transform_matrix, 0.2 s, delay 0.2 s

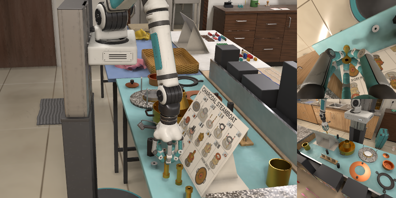R 262 -445 120, 0 0 -100, 95 32 0, 19, tips 0 -17 146, 18 -6 147, 11 14 147, -11 13 147, -16 -5 147. Base. Camera 104 -1597 847, 7 92 -39, 100 -7 2
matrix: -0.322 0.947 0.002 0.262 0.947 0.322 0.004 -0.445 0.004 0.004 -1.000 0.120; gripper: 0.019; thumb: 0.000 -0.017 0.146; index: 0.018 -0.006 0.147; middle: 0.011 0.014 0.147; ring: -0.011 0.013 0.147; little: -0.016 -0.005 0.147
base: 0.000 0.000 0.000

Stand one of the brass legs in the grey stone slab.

matrix: -0.248 0.969 0.003 0.306 0.969 0.248 0.002 -0.421 0.001 0.003 -1.000 0.227; gripper: 0.004; thumb: 0.000 -0.005 0.139; index: 0.000 0.000 0.135; middle: -0.001 -0.001 0.136; ring: 0.001 -0.002 0.136; little: 0.003 0.001 0.136
